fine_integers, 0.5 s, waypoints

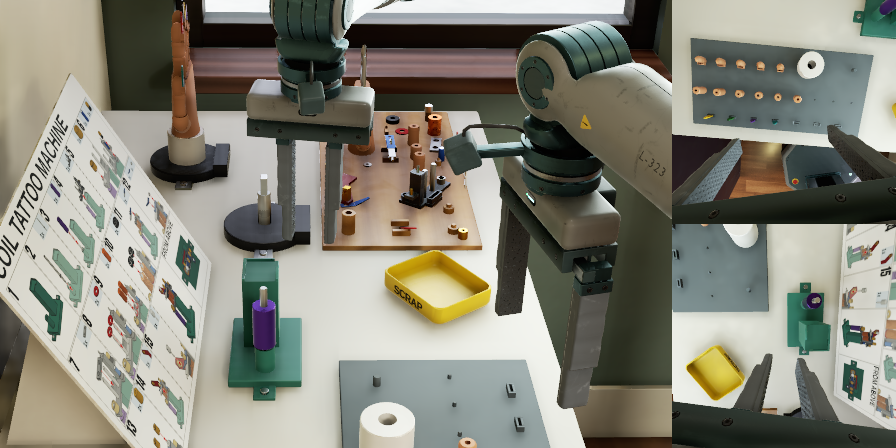R 660 -122 134, 1 0 -100, 93 -38 1, 35. L 528 196 178, 0 0 -100, 0 -100 0, 128. Base. Camera 914 925 767, -23 -83 -50, -97 25 1
66016,-12171,13448,26033,17475,105,3492,52751,19568,17774,31414,18,-39,12800,0,0,0

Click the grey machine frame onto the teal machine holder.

52384,-27494,10899,28378,13452,14,3092,52747,19533,17778,31419,20,-35,12800,7,2,2
